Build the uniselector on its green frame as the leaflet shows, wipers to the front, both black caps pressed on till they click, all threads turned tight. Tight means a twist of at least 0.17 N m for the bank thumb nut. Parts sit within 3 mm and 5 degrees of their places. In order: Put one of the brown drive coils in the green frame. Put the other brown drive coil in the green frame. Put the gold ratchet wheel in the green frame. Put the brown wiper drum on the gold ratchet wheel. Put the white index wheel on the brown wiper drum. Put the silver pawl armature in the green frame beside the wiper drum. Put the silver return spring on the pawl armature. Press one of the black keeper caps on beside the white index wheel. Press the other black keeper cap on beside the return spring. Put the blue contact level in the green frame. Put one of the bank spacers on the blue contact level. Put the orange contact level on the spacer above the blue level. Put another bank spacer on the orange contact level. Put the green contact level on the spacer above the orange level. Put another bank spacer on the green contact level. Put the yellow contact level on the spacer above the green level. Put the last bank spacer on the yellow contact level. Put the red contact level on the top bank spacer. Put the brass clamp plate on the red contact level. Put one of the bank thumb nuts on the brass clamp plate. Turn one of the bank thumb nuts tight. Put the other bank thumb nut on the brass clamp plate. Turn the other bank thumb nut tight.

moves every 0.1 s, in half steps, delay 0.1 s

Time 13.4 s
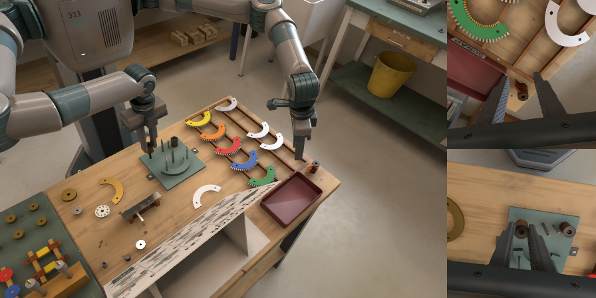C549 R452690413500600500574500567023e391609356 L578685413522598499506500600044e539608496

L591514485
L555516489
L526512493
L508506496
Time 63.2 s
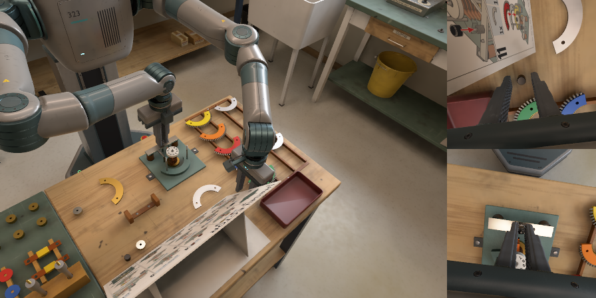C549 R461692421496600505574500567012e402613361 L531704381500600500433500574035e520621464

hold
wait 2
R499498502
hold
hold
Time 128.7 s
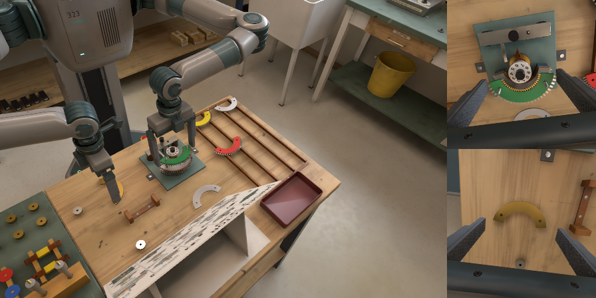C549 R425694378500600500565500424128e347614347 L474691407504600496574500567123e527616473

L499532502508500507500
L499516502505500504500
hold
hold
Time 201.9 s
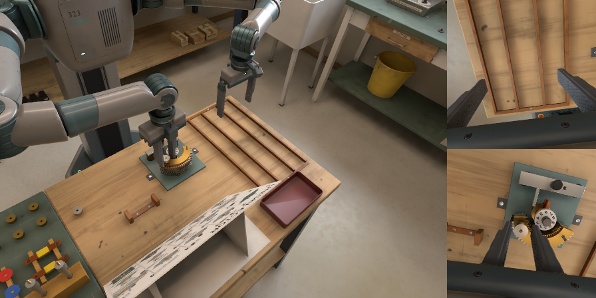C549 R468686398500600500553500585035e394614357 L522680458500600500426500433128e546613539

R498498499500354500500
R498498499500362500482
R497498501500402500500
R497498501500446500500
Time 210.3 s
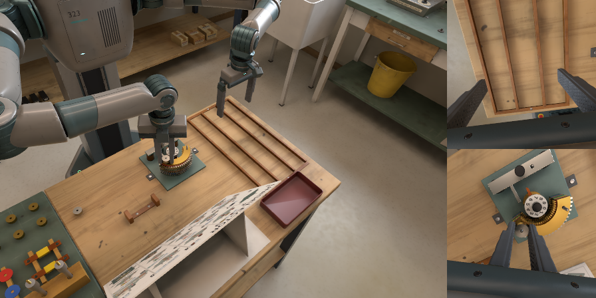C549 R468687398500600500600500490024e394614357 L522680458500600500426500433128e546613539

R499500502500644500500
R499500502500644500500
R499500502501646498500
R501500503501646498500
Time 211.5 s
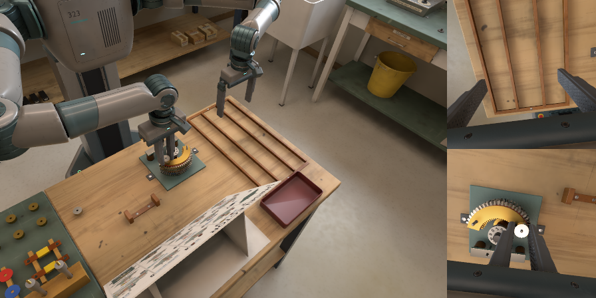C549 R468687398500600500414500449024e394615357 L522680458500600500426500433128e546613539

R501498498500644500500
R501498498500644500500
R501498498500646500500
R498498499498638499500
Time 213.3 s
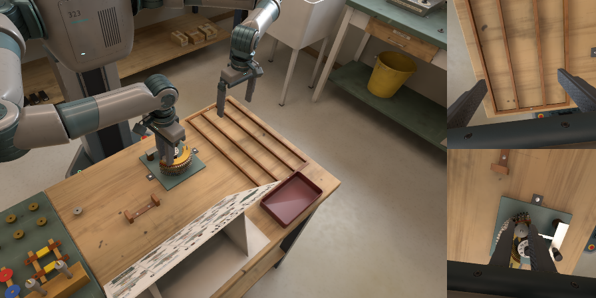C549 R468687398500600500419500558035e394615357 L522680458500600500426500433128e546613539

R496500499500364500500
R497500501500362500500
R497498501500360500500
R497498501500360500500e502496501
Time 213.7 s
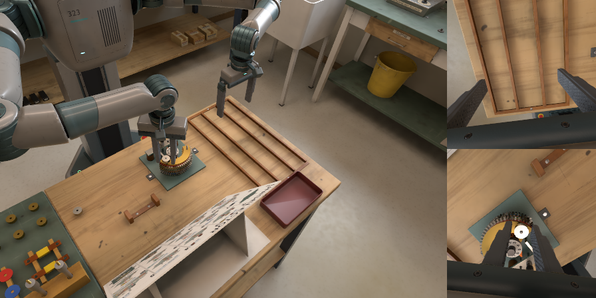C549 R468687398500600500401500485035e394615357 L522680458500600500426500433128e546613539

R498498499501360498500
R498498499501360498500
R496498499500360500500
R497498501500360500500
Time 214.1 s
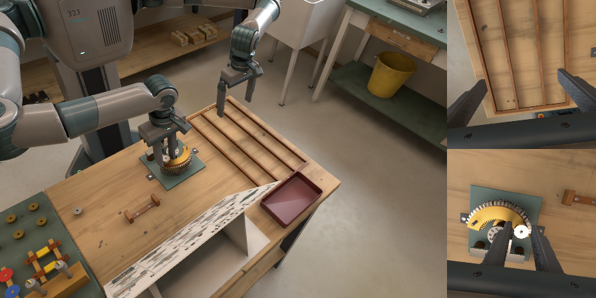C549 R468687398500600500443500418035e393615357 L522680458500600500426500433128e546613539

R497498501500360500500
R497498501500360500500
R497498501500360500500e503494499
R498498499500360500500
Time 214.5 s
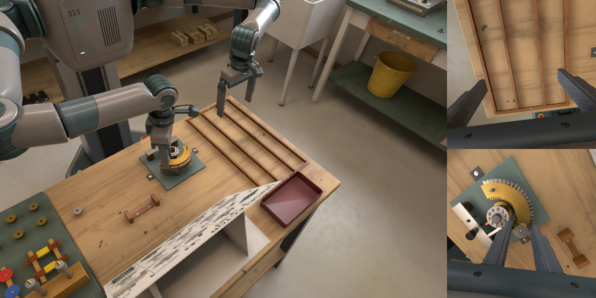C549 R468687398500600500520500402035e394615357 L522680458500600500426500433128e546613539

R498498499500368500482
R498498499500406500500
R498498499500448500500
hold
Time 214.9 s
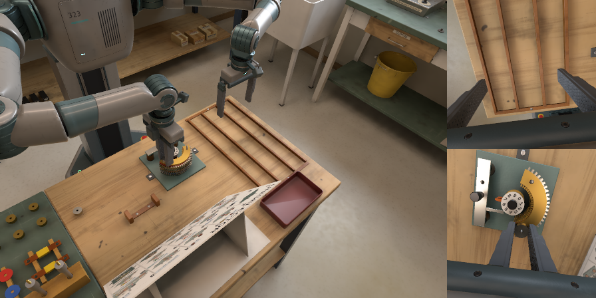C549 R468687398500600500577500436024e394614357 L522680458500600500426500433128e546614539

R498498499500502500492
R498498499500544500500
R498498499500588500500
R498498499500622500500
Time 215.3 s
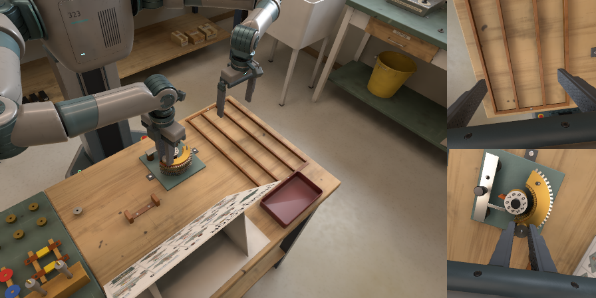C549 R468687398500600500572500430024e394614357 L522680458500600500426500433128e546614539

R498498499500636500500
R498498499501640498500e500500500
R498498499501642498500
R498498499500642500500
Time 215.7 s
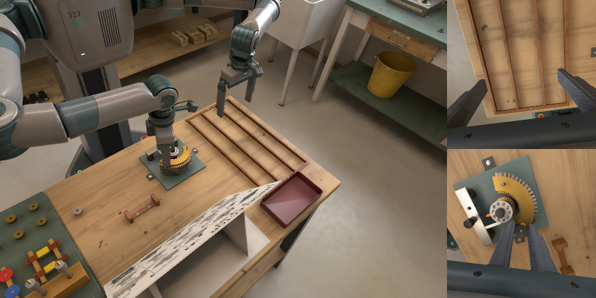C549 R468687398500600500514500401024e394615357 L522680458500600500426500433128e546614539

R498498499500642500500
R498498499500640500500
R498498499498640499500
R498498499498640499500
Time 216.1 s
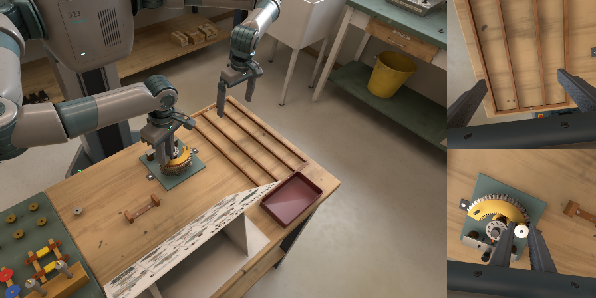C549 R468687398500600500430500429024e393615357 L522680458500600500426500433128e546614539

R498498499498640499500e502500501
R496498500500640500500
R497498501500486500500
hold
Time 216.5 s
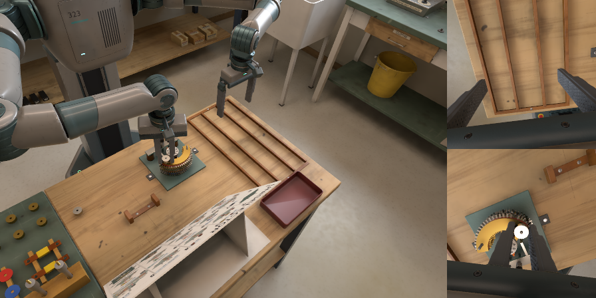C549 R468687398500600500400500499024e393615357 L522680458500600500426500433128e546613539

R498498499
hold
hold
R498498499500520500490
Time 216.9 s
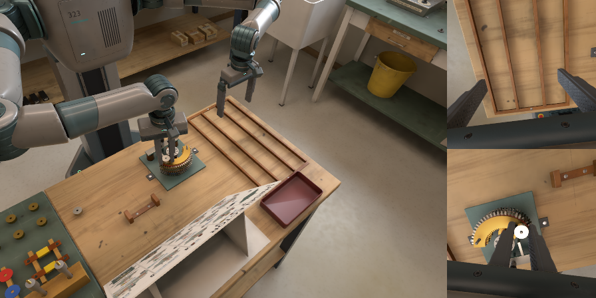C549 R468687398500600500406500466024e394615357 L522680458500600500426500433128e546613539

R497498501500544500500
R497498501500564500500
R497498501500490500500
hold
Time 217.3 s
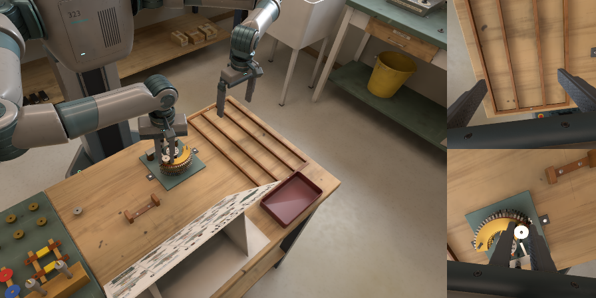C549 R468687398500600500401500487024e394615357 L522680458500600500426500433128e546613539

hold
hold
hold
R498498499500500500510
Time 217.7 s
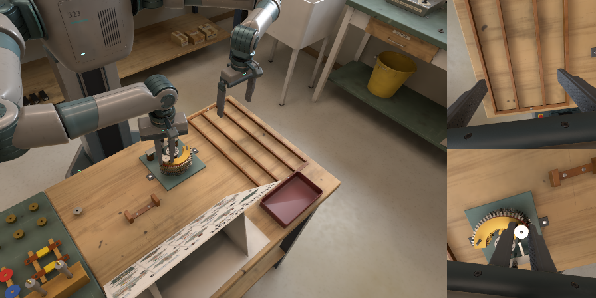C549 R468687398500600500405500470024e394616357 L522680458500600500426500433128e546613539

hold
hold
hold
R497496501
R497482501
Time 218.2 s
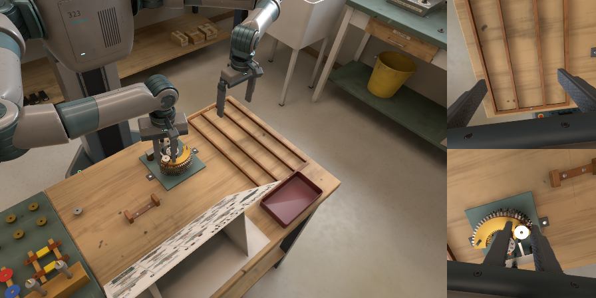C549 R468687398500600500405499470034e394615357 L522680458500600500426500433128e546613539

R493466497501496498500
R477450487501484498500
R455446472501466498508
R420462451500434500500
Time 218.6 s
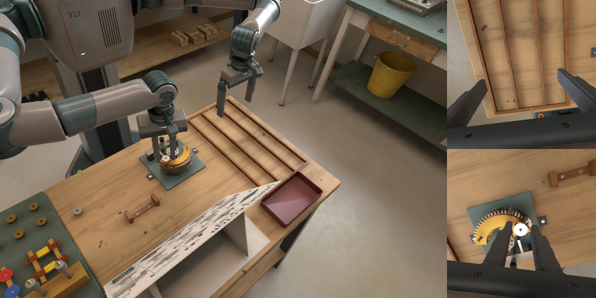C549 R466681397500600500406500465034e390612355 L522680458500600500426500433128e546613539

R395484433500406500500
R381504424500386500500e368506464
R382516426500376500500e366512471
R389520431500374500500e374514478
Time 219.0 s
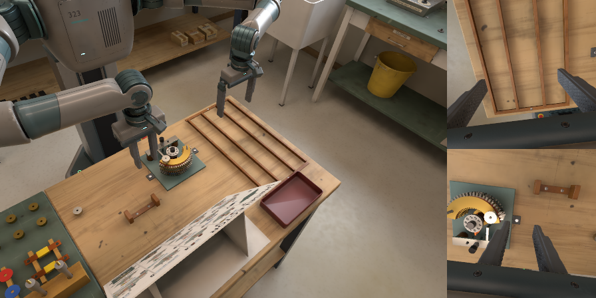C549 R450679386501600500437501423042e370612349 L522680458500600500426500433128e546613539

R394526435499374502500e382518486
R398524436499378502500e383514493
R400528437499380502500e386514498
R398530436500382500500e385514504
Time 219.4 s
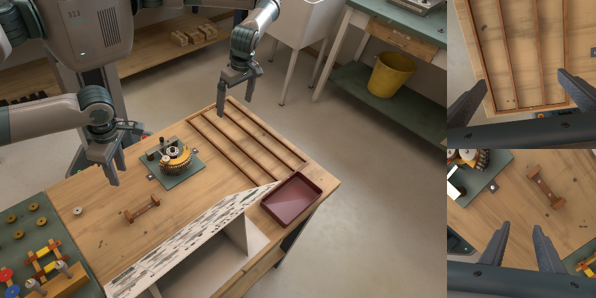C549 R433683374500600500503500400042e349614347 L522680458500600500426500433128e546613539

R395532433498384499500e385514510
R396536435498394499500e386514515
R405538441497408501500
R425538455499434502500
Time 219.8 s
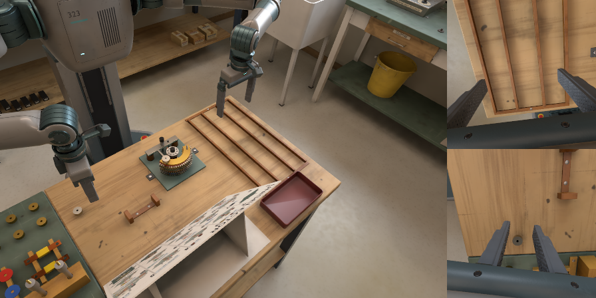C549 R416689363501600500563499422042e329616349 L522680458500600500426500433128e546613539

R449534470499462502500
R474524484
R489512494500494500500
hold
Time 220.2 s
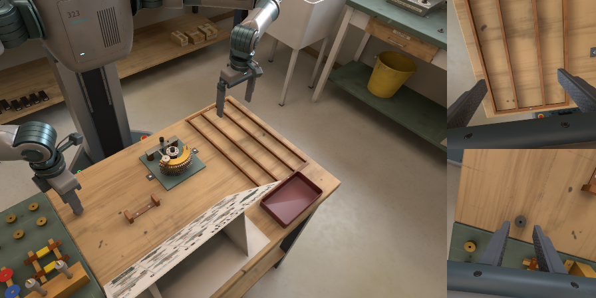C549 R407694358500600500579500438042e323618351 L522680458500600500426500433128e546613539

hold
hold
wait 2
R501498503
R503498503
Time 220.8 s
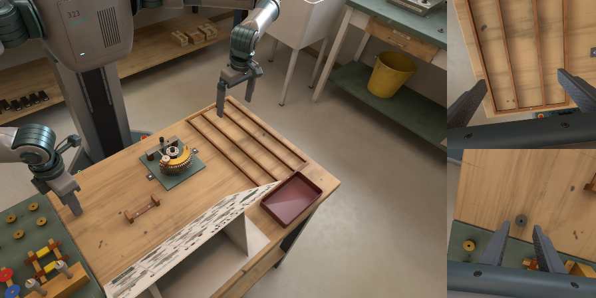C549 R407695358500600500579500439042e323618351 L522680458500600500426500433128e546613539

hold
hold
hold
R499500504
R499508504
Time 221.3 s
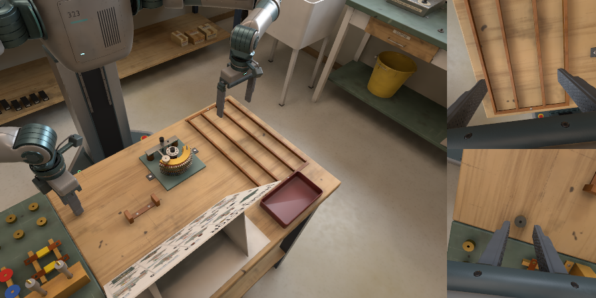C549 R408695358500600500579500439042e323618351 L522680458500600500426500433128e546613539

R500520506
R499534508
R499544508
R500542506
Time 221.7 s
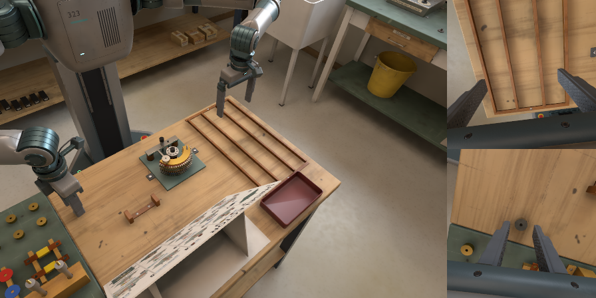C549 R408698359500600500579500439042e323620351 L522680458500600500426500433128e546613539

R500532504
R499518502
hold
hold
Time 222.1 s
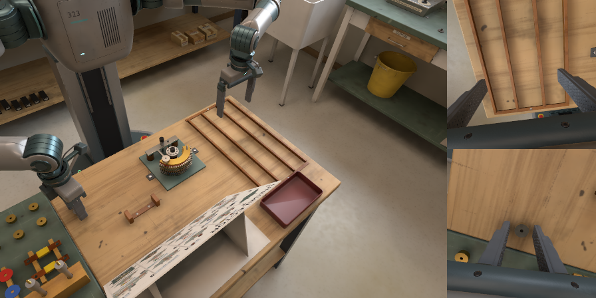C549 R408704359500600500579500439042e324623351 L522680458500600500426500433128e546613539

hold
R499498502500502500474
hold
hold
hold
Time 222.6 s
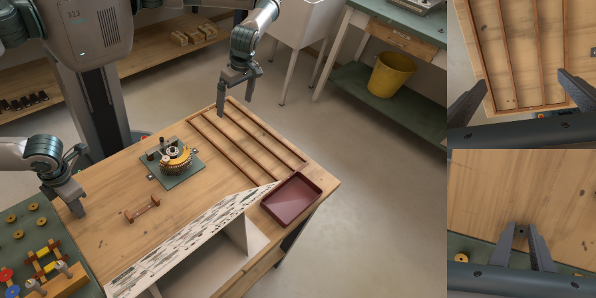C549 R408704359500600500579500438024e324623351 L522680458500600500426500433128e546613539

R499494502
R499482502
R499466502
R501446503
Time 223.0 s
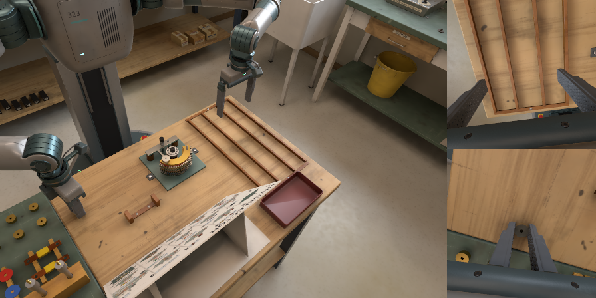C549 R408702359500600500579500438024e324622351 L522680458500600500426500433128e546613539

R509432510500496500500e510468495
R534430528499476502500
R567436549499450502500
R598446569499418502500
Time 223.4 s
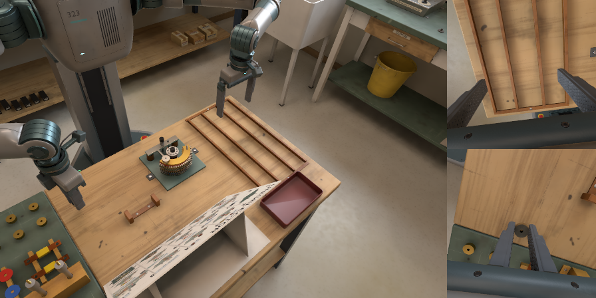C549 R413691363500600500585500448024e329617349 L522680458500600500426500433128e546613539

R615452580500394500500
R618458585500378500500e643480489
R614464583500372500500e642478498 Le503500499
R609466579501368498500e638480507
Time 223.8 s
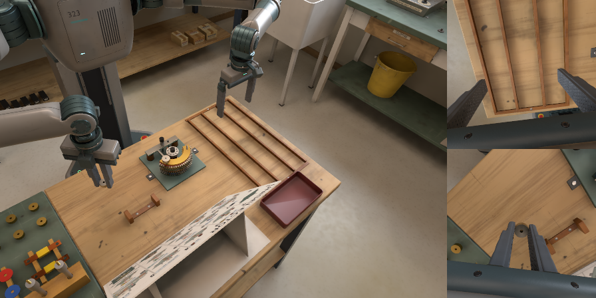C549 R432684376499600500599501510024e352614347 L522680458500600500426500433128e546613539

R605470578501368498500e630486512
R604472575501368498500e631484521
R604472575500368500500
R606472576500368500500
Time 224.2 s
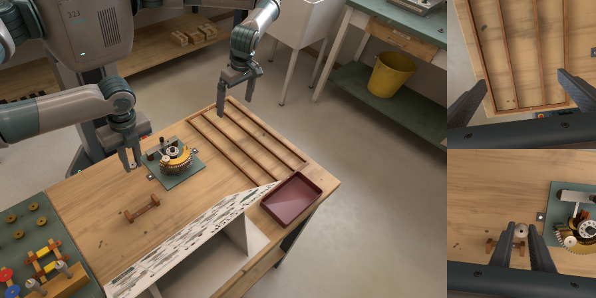C549 R450680389500600500564500576024e374610350 L522680458500600500426500433128e546614539

R609474579500368500500
R616478584501370498500
R620484585501374498500
R611496580501392498500
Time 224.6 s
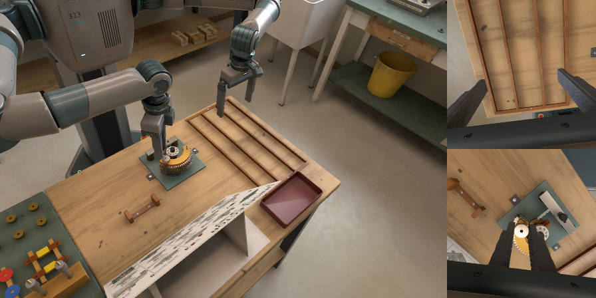C549 R469676402499600500495500600024e397609358 L522680458500600500426500433128e546614539

R596508570501414498500
R563520547499446497500
R535526526499472497500
R512520509
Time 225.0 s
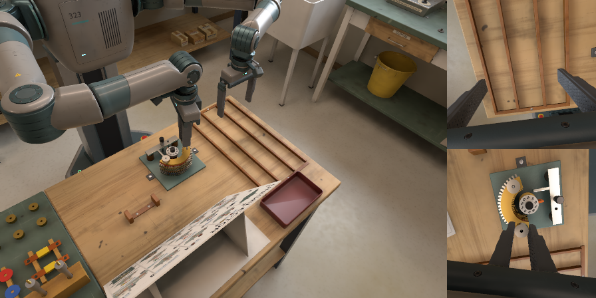C549 R482679412499600499457500590024e411611367 L522680458500600500426500433128e546614539

R501510503
hold
hold
hold
hold
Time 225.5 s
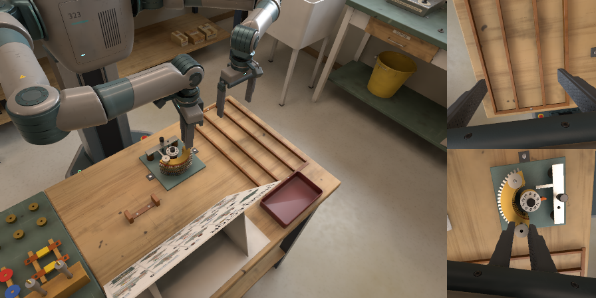C549 R483680412500600500456500590024e411612367 L522680458500600500426500433128e546614539

hold
R494498498
hold
hold
hold
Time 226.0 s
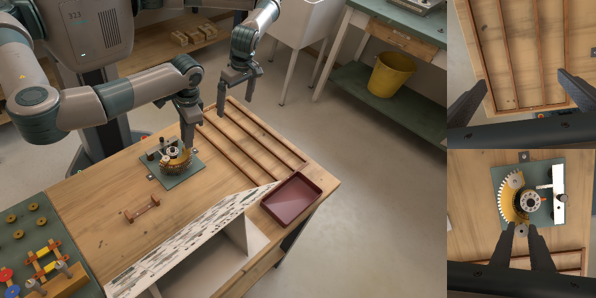C549 R483680412500600500456500590024e411612367 L522680458500600500426500433128e546614539

hold
R498500499
R498504499
R498508499
R498510499
R498512499e501506498
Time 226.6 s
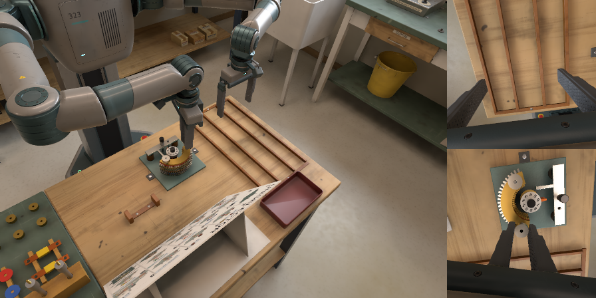C549 R483681412500600500456500590024e411613367 L522680458500600500426500433128e546614539

R497512501e500504500
R496512500
R496512500
R497512501
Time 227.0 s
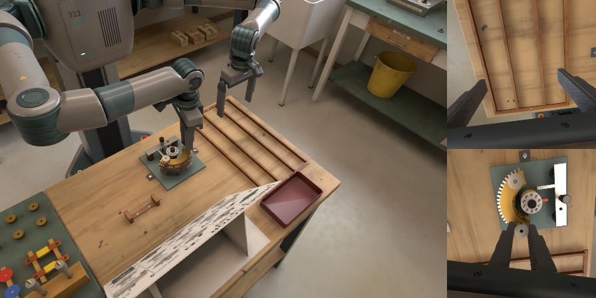C549 R483684412500600500456500590024e411614367 L522680458500600500426500433128e546613539

R498512499
R498508499
hold
hold
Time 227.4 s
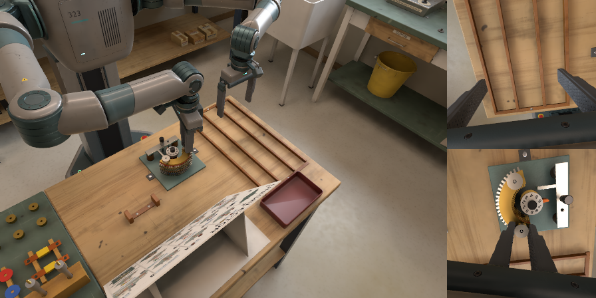C549 R483686412500600500456500590024e411615367 L522680458500600500426500433128e546613539

R496500499501546498500
R496502499501592498500
R496502499501630498500
R496502499500640500500
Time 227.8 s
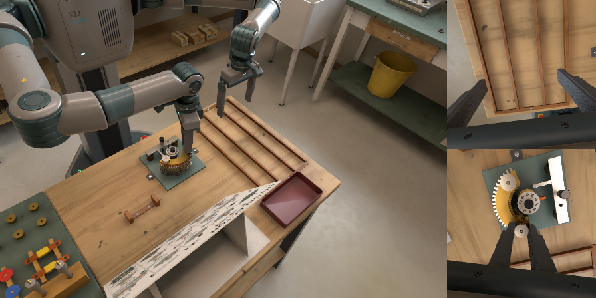C549 R483686412500600500484500599024e411615366 L522680458500600500426500433128e546613539

R496502499500644500500
R496502499500646500500
R496502499500646500500
R496502499500646500500
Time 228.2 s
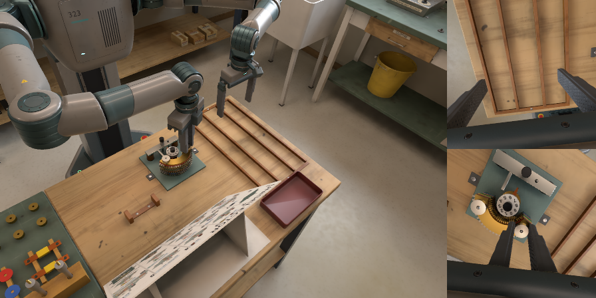C549 R483686412500600500562500578024e411616366 L522680458500600500426500433128e546613539

R496502499500646500500
R496502499500646500500e500500500
R496502499500646500500
R496502499500646500500
